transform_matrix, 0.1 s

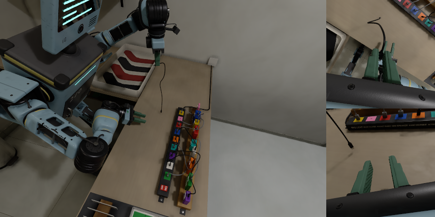R 458 9 62, 84 32 -44, 35 -94 -1, 31. L 496 99 392, 7 4 -100, 37 -93 -1, 9. Base. Camera 642 -519 767, -10 67 -73, 97 24 9
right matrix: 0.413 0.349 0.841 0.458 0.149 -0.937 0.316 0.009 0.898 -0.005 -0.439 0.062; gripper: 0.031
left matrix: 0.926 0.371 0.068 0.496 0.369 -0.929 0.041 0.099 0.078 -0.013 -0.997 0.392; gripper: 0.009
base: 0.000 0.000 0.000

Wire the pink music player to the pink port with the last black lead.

right matrix: 0.413 0.349 0.841 0.457 0.149 -0.937 0.315 0.005 0.899 -0.005 -0.439 0.062
left matrix: 0.969 0.184 0.164 0.503 0.180 -0.983 0.042 0.093 0.169 -0.011 -0.986 0.390; gripper: 0.000
